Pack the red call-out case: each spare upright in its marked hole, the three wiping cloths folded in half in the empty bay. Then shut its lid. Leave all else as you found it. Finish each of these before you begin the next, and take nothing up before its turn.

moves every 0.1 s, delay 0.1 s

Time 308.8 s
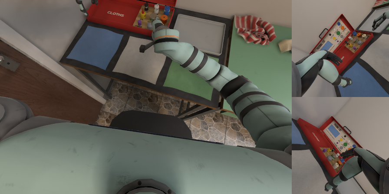C572 R506606353496593536500463593081t513490603i518589604m503590605e572594281 L443577360500600500463500407054t513494604i518427606m503428605e379540290 E508566

R509515484483515501500e483507497
R508512485486513500500e486506497
R506509486489510499500e488505498
R505506488491507499500e490504498
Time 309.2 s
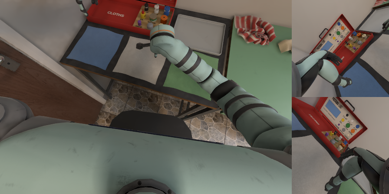C572 R510614345498599512523488597081t513490603i518589604m503590605e565598279 L443577360500600500463500407054t513494604i518427606m503428605e379540290 E508566

R504504491493505499500e492502498
R503502493495504499500e494501499
R502501495497502500500
R501500498499501500500
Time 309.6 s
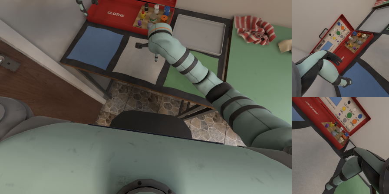C572 R511617341500600501531499595081t513490603i518589604m503590605e562599278 L443577360500600500463500407054t513494604i518427606m503428605e379541290 E508566

hold
hold
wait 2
R501498498
R501497497
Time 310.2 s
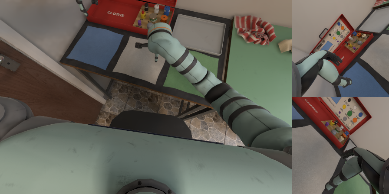C572 R511617340500600500532500595081t513490603i518589604m503590605e562600278 L443577360500600500463500407054t513494604i518427606m503428605e379541290 E508566

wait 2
R501498499
L502499499
L507503500501502501500
L516508501502505502500e509519512
